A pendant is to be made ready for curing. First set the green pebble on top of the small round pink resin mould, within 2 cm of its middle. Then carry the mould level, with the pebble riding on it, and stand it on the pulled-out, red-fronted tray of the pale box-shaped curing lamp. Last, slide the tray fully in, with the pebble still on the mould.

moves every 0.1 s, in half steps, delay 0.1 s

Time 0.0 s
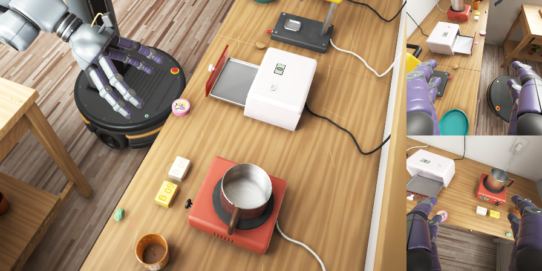C556 R469654387575561473484477404151t522413676i522587676m478587676r478413676e354671465 L536644528480565427403497525151t522588676i522412676m478412676r478588676e500653654

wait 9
Rt500501500i500499500m500499500r500501500
R497504492500506500500t500509500i500491500m500491500r500509500
R496508482502514498500t500512500i500488500m500488500r500512500
R492512471504524496500t500511500i500489500m500489500r500511500
R489516463504530498500t500507499i500490499m500490499r500510499
R487516461504534498500t500505500i500489500m500489500r500511500
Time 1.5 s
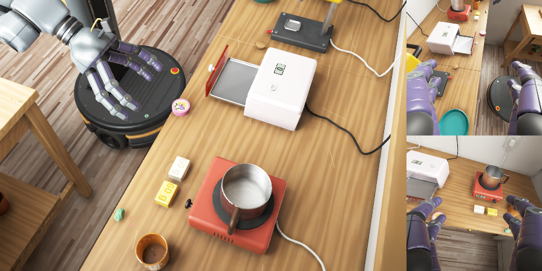C556 R467655383572560467474480406131t522425676i522575676m478575676r478425676e354671466 L536644528480565427403497525151t522588676i522412676m478412676r478588676e500653654

R489518459504536496500t500505500i500489500m500489500r500511500
R489520459504536496500t500507500i500488500m500488500r500512500
R489518461504534498500t500508500i500489500m500489500r500511500e518512503
R489518461504534498500t500508500i500489500m500489500r500511500e520514500
R489520461504536498500t500508500i500488500m500488500r500512500e520512498
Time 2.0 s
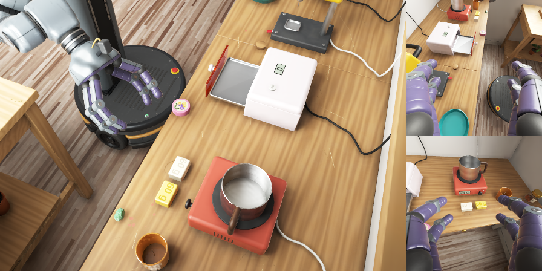C556 R464660371560561448444485418103t522435676i522558676m478558676r478442676e357674468 L536644528480565427403497525151t522588676i522412676m478412676r478588676e500653654

R491520461504536498500t500509500i500488496m500488496r500512496
R491520463504534496500t500509500i500488489m500488489r500512489
R491522463504534496500t500509500i500487481m500487481r500513481
R491522463504536498500t500510496i500490484m500490484r500510484
R491522463504536498500t500512490i500497492m500497492r500503492
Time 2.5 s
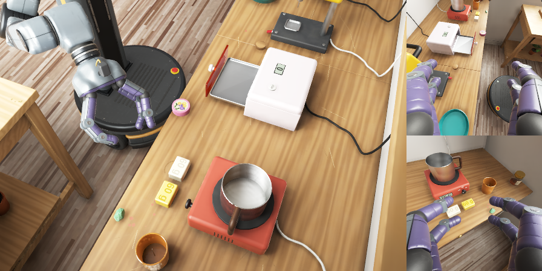C556 R460667359542562434420491440069t522449676i522537665m478537665r478463665e363677466 L536644528480565427403497524151t522588676i522412676m478412676r478588676e500653654

R491522463504534498500t500512485i500498498m500498498r500502498e520498474
R491526457504534498500t500511485e501480458
R488530453504534498500t500509497i500493497m500493497r500507497e488466445
R486536449504534498500t500497505i500499500m500499500r500501500e474442430
R488538449504534496500t500499499i500501500m500501500r500499500e469422417
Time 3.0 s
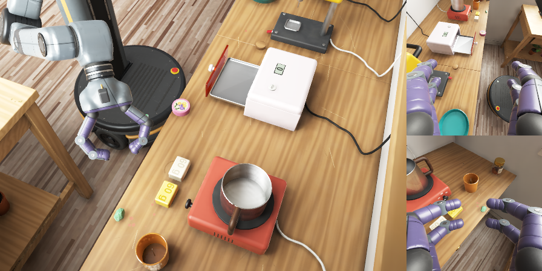C556 R457674347520564426405495470043t522468659i522530656m478530656r478470656e366673456 L536644528480565427403497524151t522588676i522412676m478412676r478588676e500653654

R488536449506534497500t500501496i500498499m500498499r500502499e481418418
R488538451506534497500t500508494i500490496m500490496r500510496e500428426
R490538451504534496500t500500497i500501500m500501500r500499500e515440435
R490540451504534496500t500499497i500505502m500505502r500495502e529452444
R490540453506534497500e535452447
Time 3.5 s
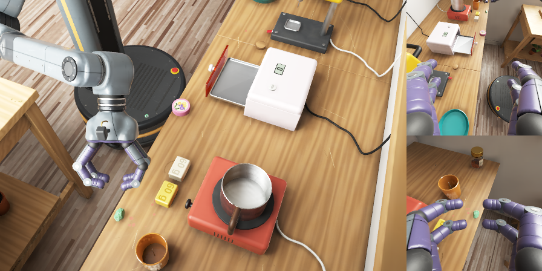C556 R453685333497567426400498503035t522470657i522525653m478525653r478475653e363654436 L536644528480565427403497524151t522588676i522412676m478412676r478588676e500653654

R490538457506532497500e536448449
R491530467504524498500e529454460
R494520477502516498500e522466474
R497510490502508498500e511482487
hold
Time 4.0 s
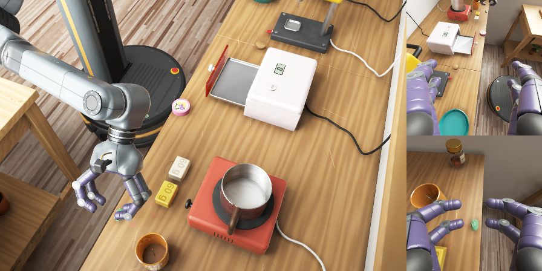C556 R449694322479570432404500529044t522468656i522531656m478531656r478469656e372642423 L536644528480566427403497524151t522588676i522412676m478412676r478588676e500653654

hold
hold
hold
hold
R500514500e500490494
R500530502e499478490
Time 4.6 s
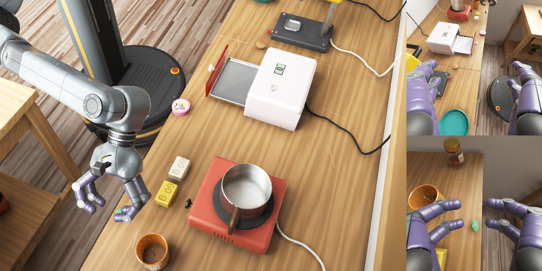C556 R449695322479571433405500530044t522468656i522531656m478531656r478469656e372641423 L536644528480565427403497525151t522588676i522412676m478412676r478588676e500653654

R500544502e501470486
R500552502e505472486
R500548502e507480489
R500538502e507486493
R502526502e506490495
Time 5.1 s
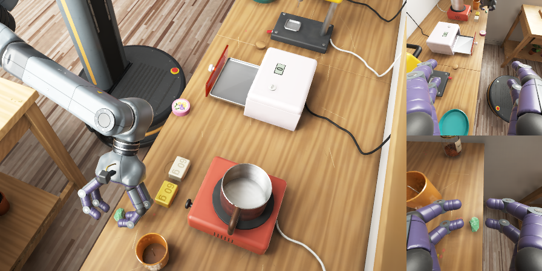C556 R449707323478571433405500530044t522468656i522531656m478531656r478469656e374635420 L536644528480565427403497524151t522588676i522412676m478412676r478588676e500653654

R500520500e504494496
R500512500
hold
hold
R498504502r500498502
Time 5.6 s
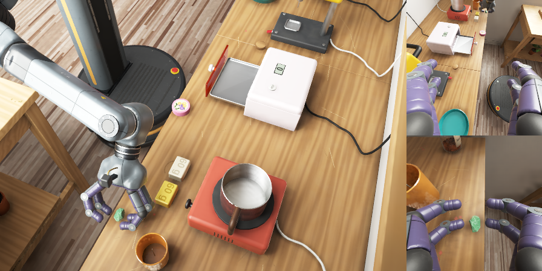C556 R449710322479571432405501530044t522468656i522531656m478531656r478470655e375633419 L536644528480565427403497525151t522588676i522412676m478412676r478588676e500653654

R498498504t500502500i500496500m500496500r500502502e500482494
R498496502t500510500i500488500m500488500r500511501
Rt500512500i500488500m500488500
Rt500510500i500489500m500489500r500512500
Rt500507500i500495500m500495500r500505500
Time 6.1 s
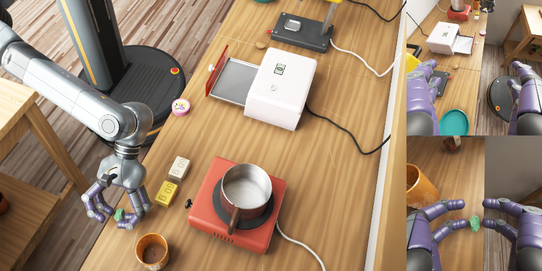C556 R449710323479571433405500530026t522477656i522522656m478522656r478477656e375631418 L536644528480565427403497525151t522588676i522412676m478412676r478588676e500653654

Rt500495500i500500499m500499499r500500499
Ri500498499m500497498r500503498
Rt500496498i500495497m500494496r500506496
R500500500t500502498i500493497m500492496r500508496
Ri500495497r500508496
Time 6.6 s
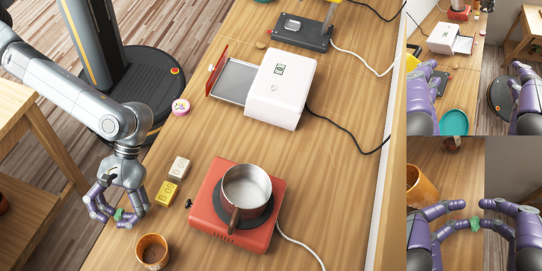C556 R449710323479571433405500530021t522476655i522516655m478518655r478481656e375631418 L536644528480565427403497525151t522588676i522412676m478412676r478588676e500653654

hold
hold
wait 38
R500496500
R500486500
R502472502
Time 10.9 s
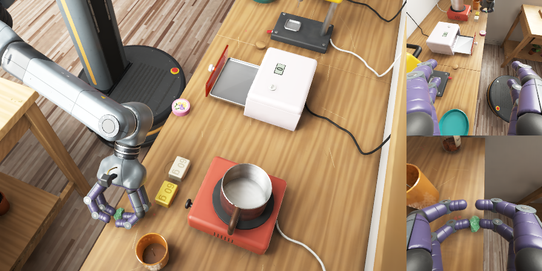C556 R449709323479571433405500530014t522479654i522511652m478518655r478481656e375631418 L536644528480565427403497525151t522588676i522412676m478412676r478588676e500653654

R505458512
R508450521
R510458523
R508472519
R505488510
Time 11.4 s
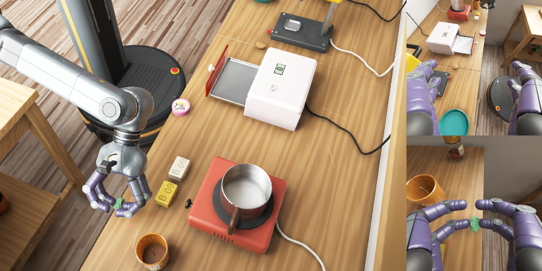C556 R451699326479571432404500529014t522479654i522511652m478518655r478481656e373622416 L536644528480565427403497525151t522588676i522412676m478412676r478588676e500653654

hold
hold
hold
hold
hold
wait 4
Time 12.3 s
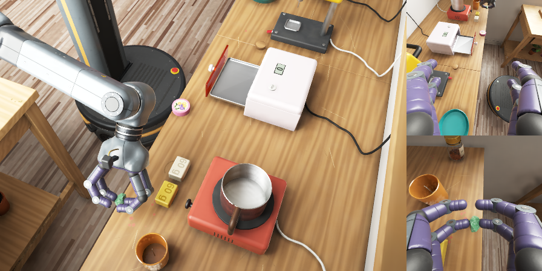C556 R452698328479571433405500530014t522479654i522511652m478518655r478481656e373621416 L536644528480565427403497525151t522588676i522412676m478412676r478588676e500653654

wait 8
R505496512500494500500e492484499
R512494527500488500500e484476501
R517494540500482500500e473500510
R518494546500480500500e464534521
R518492546500480500500e462540525
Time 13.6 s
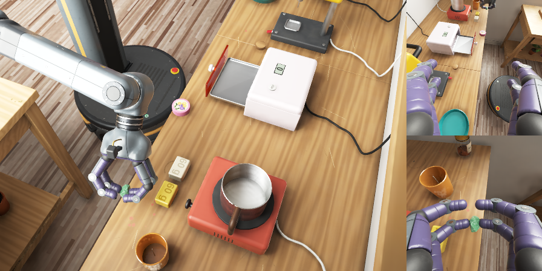C556 R455697334486571431402500519014t522479654i522511652m478518655r478481656e370619417 L536644528480565427403497525151t522588676i522412676m478412676r478588676e500653654

R524490552500476500500
R528490569500468500500
R534490577498464500500
R534492577498464500500
R534494575500464500500
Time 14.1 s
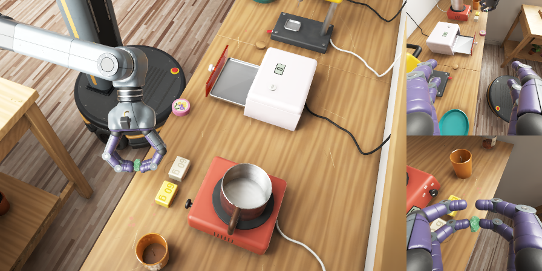C556 R464694352507570429400500491014t522479654i522511652m478518655r478481656e358629425 L536644528480565427403497525151t522588676i522412676m478412676r478588676e500653654

R532498573500464500500
R532500573500464500500e471522530
R534500575502464500500
R534500573502464500500
R532502571500462500500
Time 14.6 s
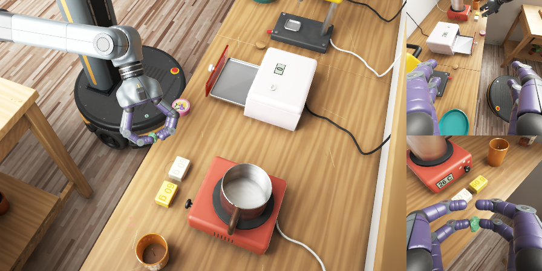C556 R474693373530571436410500457014t522479654i522511652m478518655r478481656e350634432 L536644528480565427403497525151t522588676i522412676m478412676r478588676e500653654

R532504571500462498500
R534502573500464498500e484518523
R536504575502464500500e489518517
R536506577502462500500e493504507
R536506577500462500500e495510512
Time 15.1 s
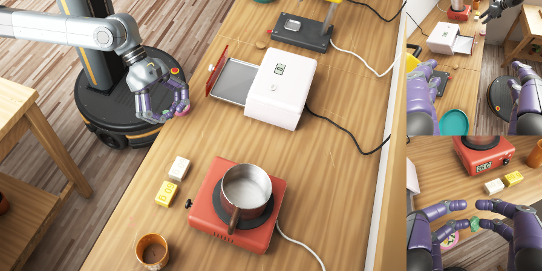C556 R484694394550571450430500429013t522479654i522511652m478518655r478481656e346636437 L536644528480565427403497525151t522588676i522412676m478412676r478588676e500653654

R536508575500464498500e499510508
R531506563502468498500
R522506546502476500500
R514502527500486500500
R505502512
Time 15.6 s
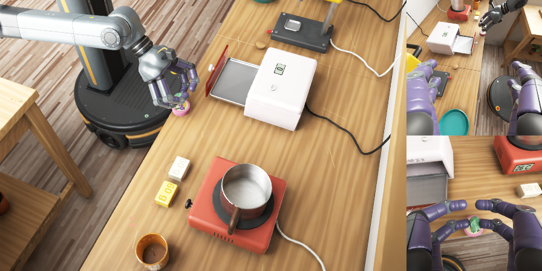C556 R493696411562571466452499412013t522479654i522511652m478518655r478481656e346636437 L536644528480565427403497525151t522588676i522412676m478412676r478588676e500653654

hold
R500500500502498498500
hold
R498500498500500500500
hold
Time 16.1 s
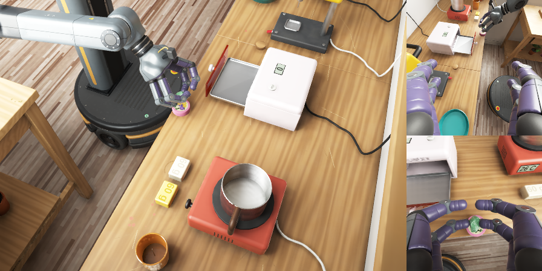C556 R493696412563571468454500411013t522479654i522511652m478518655r478481656e346635436 L536644528480565427403497525151t522588676i522412676m478412676r478588676e500653654

hold
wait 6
R500512502
R500526502
R500528500
R500524500
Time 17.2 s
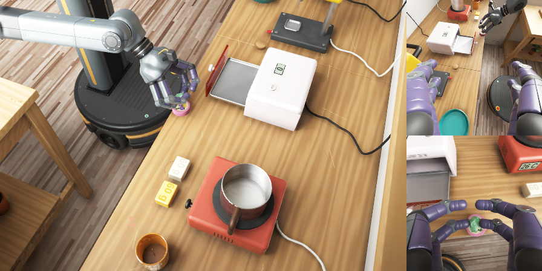C556 R493699412563571467454500411013t522479654i522511652m478518655r478481656e346636436 L536644528480565427403497525151t522588676i522412676m478412676r478588676e500653654

R498520500
R498516502m500493497
R500508500t500498501i500505502m500498499r500503498
R500502500t500493502i500514503m500507500r500494499
Rt500490503i500519504m500513501r500489500
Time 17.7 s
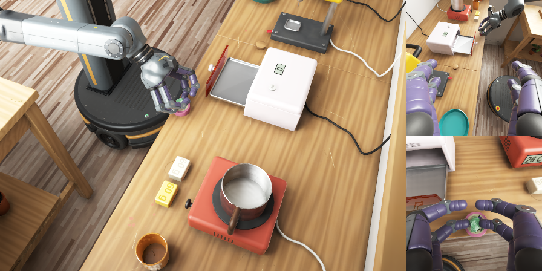C556 R493704412563570467454500411015t522478654i522512652m478518655r478481656e347637436 L536644528480565427403497525151t522588676i522412676m478412676r478588676e500653654

Rm500513501r500488501
R500500500m500508501
hold
Rt500500499i500502500r500499500
Ri500501500
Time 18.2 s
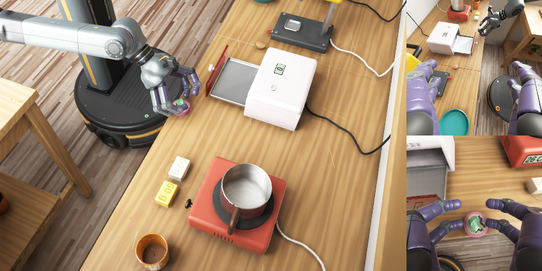C556 R493704412563571468454500411044t522468656i522531656m478532656r478468656e347637436 L536644528480565427403497525151t522588676i522412676m478412676r478588676e500653654

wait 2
R496486502502496504500
R492474505503494508500t500497502i500504503m500504503r500496503e496490498
R492478505505492510500t500494510i500508514m500508514r500492514e496500502
R492488503505492510500t500490515i500506513m500506513r500494513
R496498500503492508500t500493512i500506510m500506510r500495510e504500496
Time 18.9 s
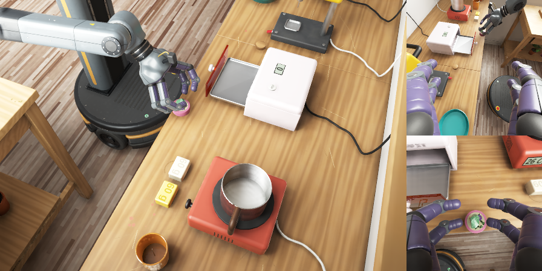C556 R491700413561574472458500409052t522465660i522536662m478536662r478464661e346636436 L536644528480565427403497525151t522588676i522412676m478412676r478588676e500653654

R500506498503494506500t500495507i500505505m500504505r500496505e506508499
R500518500t500497503i500504503
R500526500t500497501
R500528500t500500499
R500522500t500501499
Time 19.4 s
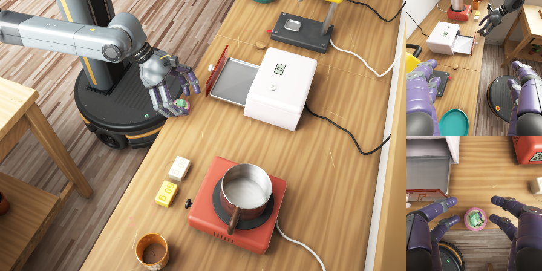C556 R491704413558578476462500408069t522456673i522544673m478543673r478457672e348636435 L536644528480565427403497525151t522588676i522412676m478412676r478588676e500653654

R502516500
R506510499t500503495i500495493m500496493r500504493
R508516497t500508490i500489483m500490483r500510483
R510518495t500507489i500494490m500495491r500505491
R508512497t500503494i500497492m500496492r500503492
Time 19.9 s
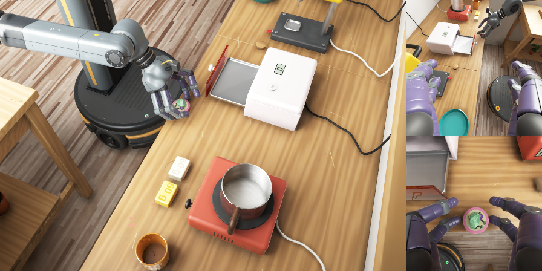C556 R492708413558578476462500408057t522461667i522537665m478538665r478463665e349637434 L536644528480565427403497525151t522588676i522412676m478412676r478588676e500653654

R504504498t500500497i500499496m500501503r500498503
Rm500501503
R500504500t500501497
Rt500502496r500499502
R500506498t500502501i500496499m500496499r500504499
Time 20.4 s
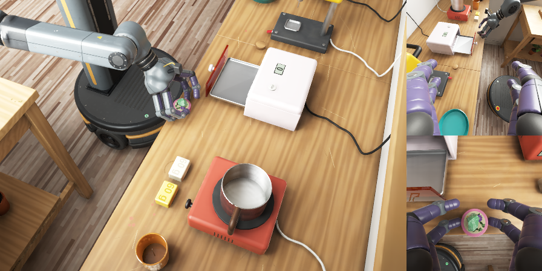C556 R493709412558578476462500408049t522464659i522533656m478537661r478464661e351636433 L536644528480565427403497525151t522588676i522412676m478412676r478588676e500653654

R500496498t500504503i500490496m500489496r500511496
R500484498t500509502i500484494m500481493r500518493
R502464500t500510498i500486494m500480492r500520492
R500454502t500506499i500493498m500483494r500517494
R500458502t500492502i500511506m500495496r500504496
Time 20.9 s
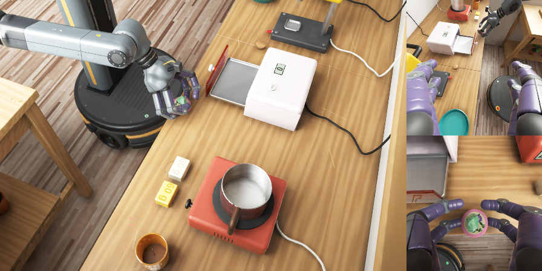C556 R493705412558578476462500408026t522474659i522519650m478534660r478466660e350636433 L536644528480566427403497525151t522588676i522412676m478412676r478588676e500653654

R500472500t500491498i500516506m500499495r500501495
R500486500t500493496m500499494r500501495
Rm500498495r500502496
Rm500497497
R500500500m500496498r500503498
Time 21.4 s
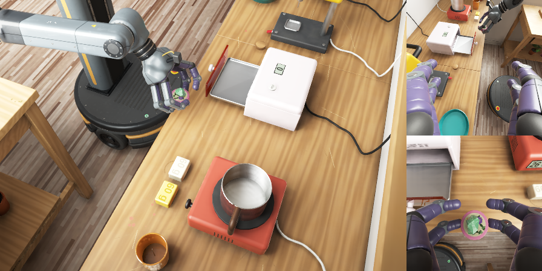C556 R493699412558578476462500408046t522467656i522532655m478535655r478465655e349636434 L536644528480565427403497525151t522588676i522412676m478412676r478588676e500653654

Rm500496499r500504499
R502496500
R510482505m500495499r500505499
R521466514m500495500
R546454528r500505499
R563452535m500494500r500506500e567452437
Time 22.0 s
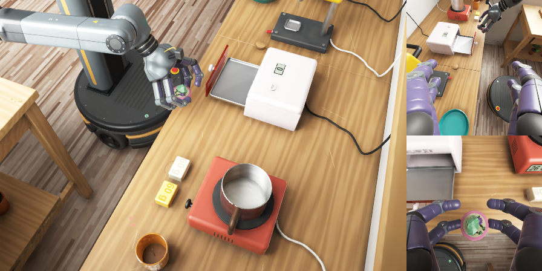C556 R496695413558578476462500408047t522466656i522533655m478535655r478465655e351635432 L536644528480565427403497525151t522588676i522412676m478412676r478588676e500653654

R552468528e559450447
R529488516e535468471
R517496511m500493499r500507499e524474480
R517496511
R519498512
